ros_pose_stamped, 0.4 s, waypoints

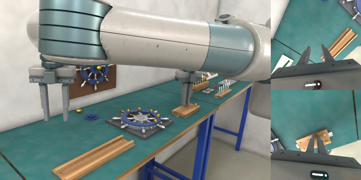R 466 -127 816, 0 0 -100, -46 -89 0, 12. L 575 514 893, 0 0 -100, -67 -74 0, 48. Base. Camera -37 809 1186, 65 -71 -29, -73 -68 4
right_pose: {position: {x: 0.4660, y: -0.1273, z: 0.8163}, orientation: {x: -0.972, y: 0.236, z: 0.001, w: 0.001}}
right_gripper: {position: 0.0117}
left_pose: {position: {x: 0.5748, y: 0.5137, z: 0.8925}, orientation: {x: -0.933, y: 0.360, z: -0.002, w: 0.001}}
left_gripper: {position: 0.0480}
base: {forward: 0.0000, left: 0.0000, turn_left: 0.000}

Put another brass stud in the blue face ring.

right_pose: {position: {x: 0.4652, y: -0.1125, z: 0.8553}, orientation: {x: -0.972, y: 0.236, z: 0.000, w: 0.001}}
right_gripper: {position: 0.0000}
left_pose: {position: {x: 0.5749, y: 0.5136, z: 0.8926}, orientation: {x: -0.933, y: 0.360, z: -0.002, w: 0.001}}
base: {forward: -0.0002, left: -0.0001, turn_left: 0.000}
